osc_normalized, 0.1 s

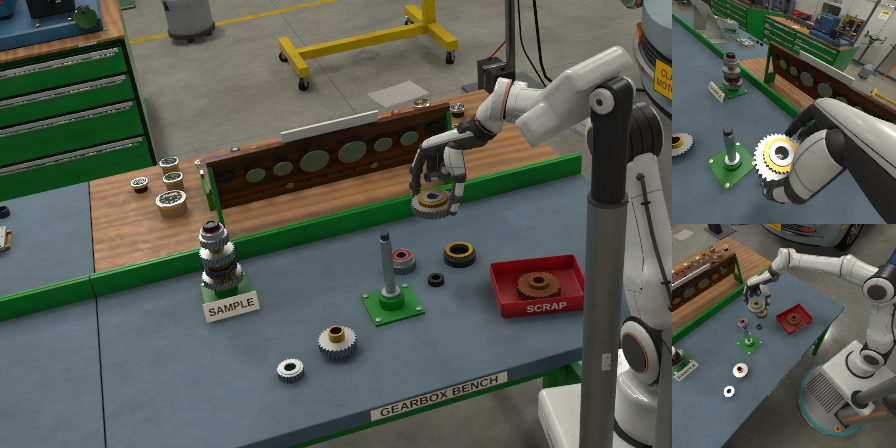R 643 294 237, -20 27 -94, 81 59 0, 61, tips 21 11 177, 21 121 178, 9 64 89, -15 61 79, -32 60 72. Base. Camera -1033 524 1249, 85 0 -53, -8 -99 -12

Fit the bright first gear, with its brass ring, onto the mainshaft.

[-0.061, 0.134, 0.003, 0.001, -0.001, 0.023, 0.33, 0.000, 0.000, 0.000, 0.000, 0.000, 0.000, 0.000, 0.000, 0.000, 0.000, 0.000, 0.000, 0.000, 0.000, 0.000, 0.000, 0.000, 0.000]
